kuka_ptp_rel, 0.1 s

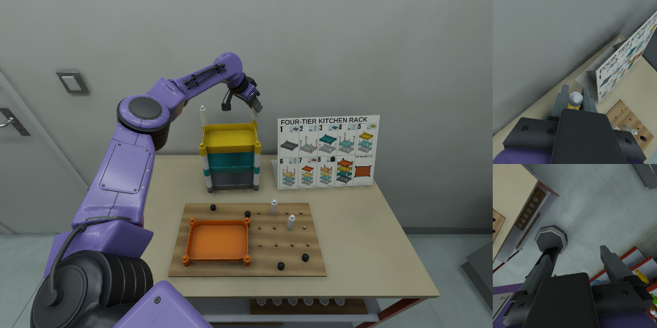R joints 165 -15 -52 100 52 -99 -23, 372 -454 475, 0 0 -100, 0 -100 0, 94. L joints 111 45 53 43 -33 -63 -8, 730 479 321, 57 -13 -81, -21 -98 0, 25. Torso joints 833. Base. Head 38 44. Camera 115 50 733, 57 44 -69, 61 -79 0

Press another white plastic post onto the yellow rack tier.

R: PTP_REL {A1 0.06, A2 -0.01, A3 -0.04, A4 0.06, A5 -0.02, A6 0.02, A7 -0.06}
L: PTP_REL {A1 -0.18, A2 0.31, A3 -0.27, A4 0.71, A5 -0.26, A6 0.89, A7 -0.16}
L: GRIP(0.0)
